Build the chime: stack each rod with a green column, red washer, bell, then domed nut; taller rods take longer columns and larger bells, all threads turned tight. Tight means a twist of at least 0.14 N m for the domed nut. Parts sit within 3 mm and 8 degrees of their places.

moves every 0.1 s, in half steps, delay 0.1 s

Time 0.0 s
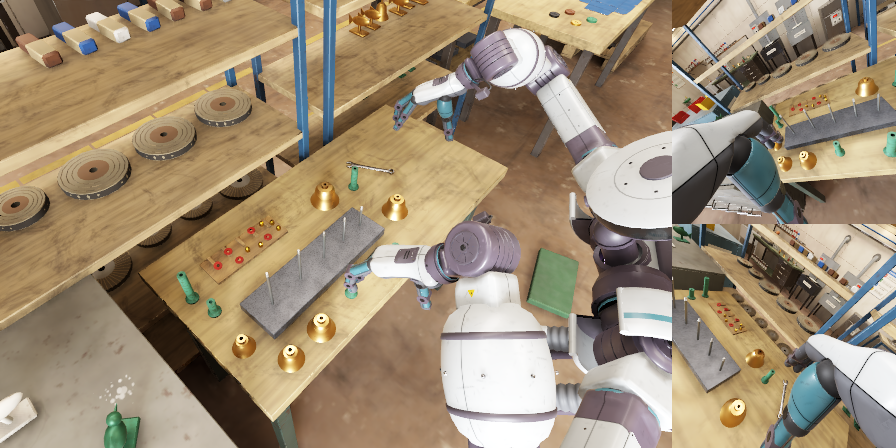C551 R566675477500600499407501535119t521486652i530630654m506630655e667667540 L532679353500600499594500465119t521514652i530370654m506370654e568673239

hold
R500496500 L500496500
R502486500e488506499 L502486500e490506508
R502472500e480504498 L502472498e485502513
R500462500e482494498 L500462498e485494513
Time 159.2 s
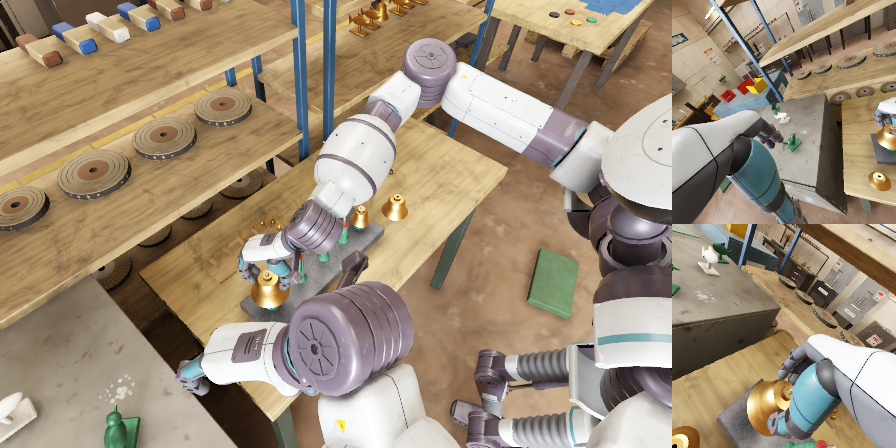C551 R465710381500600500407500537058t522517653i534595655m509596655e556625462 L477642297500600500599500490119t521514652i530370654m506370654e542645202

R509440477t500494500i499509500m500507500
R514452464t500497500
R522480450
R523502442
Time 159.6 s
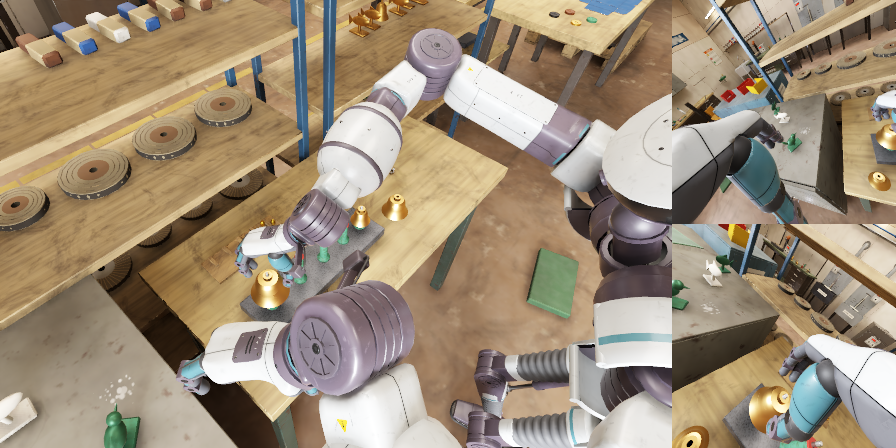C551 R468698375500600500407500537072t522512653i533604655m509603655e556619460 L478642297500600500599500490119t521514652i530370654m506370654e542645202

R522520446500498498500
R518526455e481506473
R514528464e483506474
R514532464
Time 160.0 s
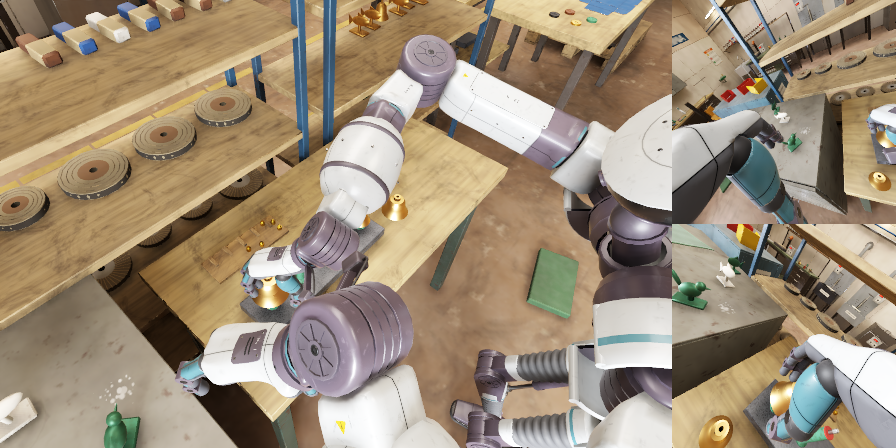C551 R472703365500600500407500536072t522512653i533604655m509604655e552620454 L477642297500600500599500490119t521514652i530370654m506370654e542645202

R518542457
R524560446
R525574444
R520578449
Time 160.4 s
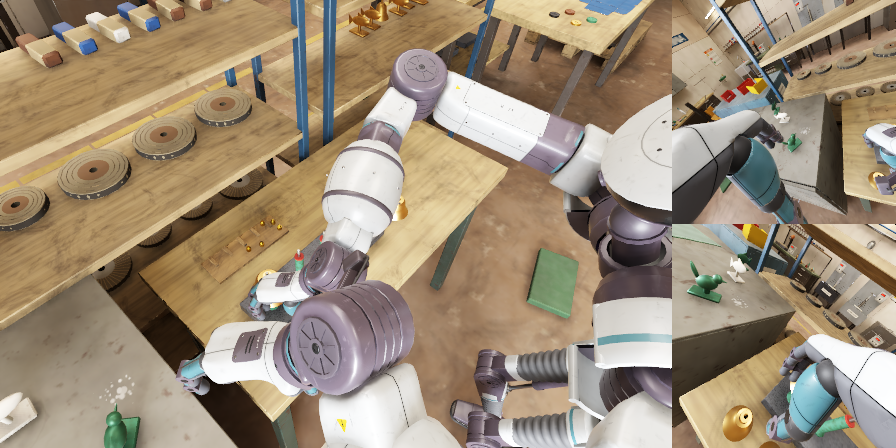C551 R476713355501600500407500536072t522512653i533604655m509604655e547624447 L478642297500600500599500490119t521514652i530370654m506370654e541646202

R514572464
R508560481
R504542493
R500524498
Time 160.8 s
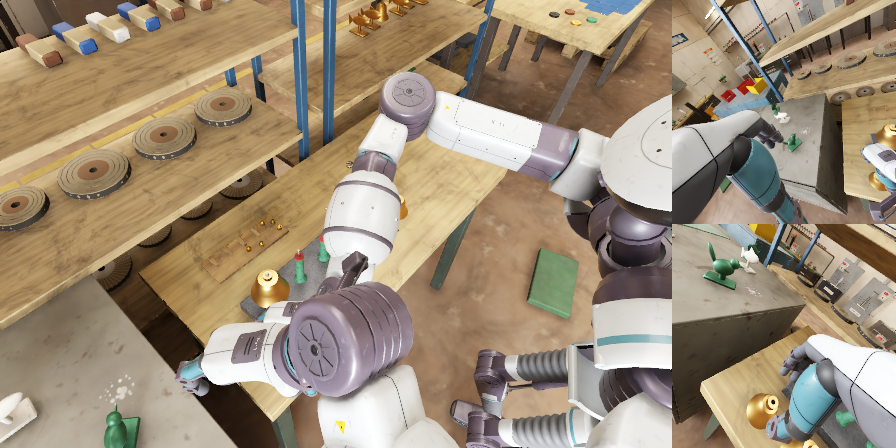C551 R479727348501600501407500536072t522512653i533604655m509604655e543633440 L477642297500600500599500490119t521514652i530370654m506370654e541646202

R500510500
R500506500
hold
hold
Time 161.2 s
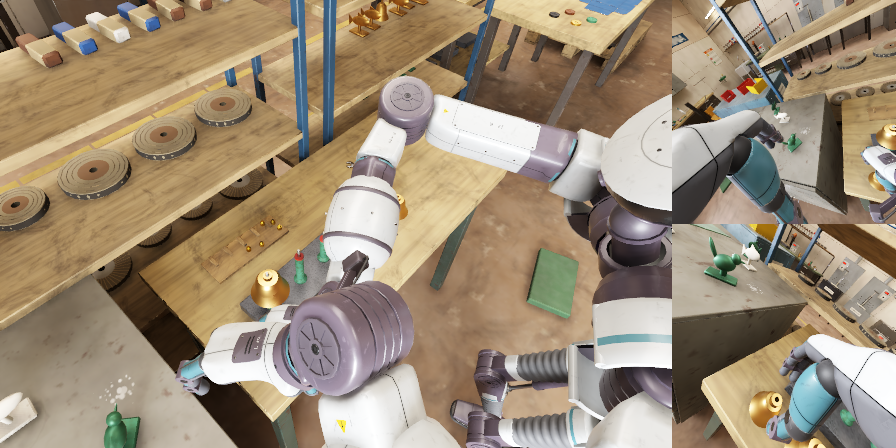C551 R479730348501600501407500536072t522512653i533604655m509604655e542635440 L477642297500600500599500490119t521514652i530370654m506370654e541646202

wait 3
R500510498t500505500i500497500m500496500
R500522498t500506500i500496500m500495500
R500540498t500506500i500496500m500495500
R500548498500500502500t500504500i500496500m500494500
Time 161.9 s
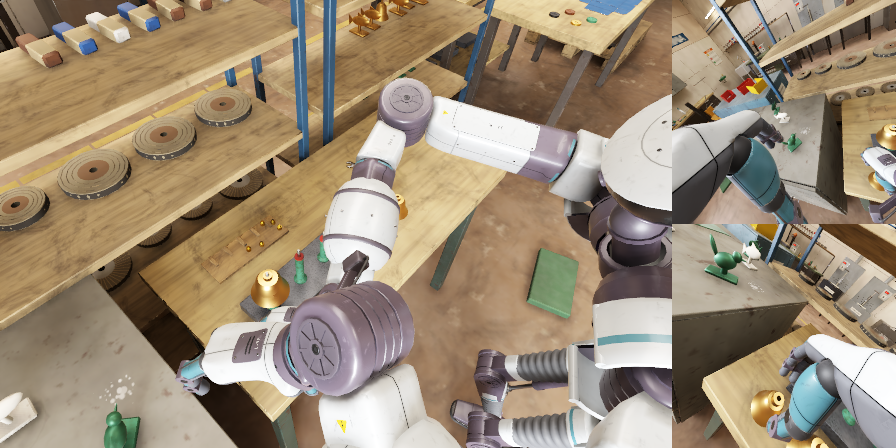C551 R479732348501600501407500536066t522515653i533602655m509601655e542637439 L478642297500600500599500490119t521514652i530370654m506370654e541646202

R500542498t500504500i500495500m500494500
R500528500i500495500m500494500
Rt500503500i500495500m500494500
Rt500504500i500494500m500494500
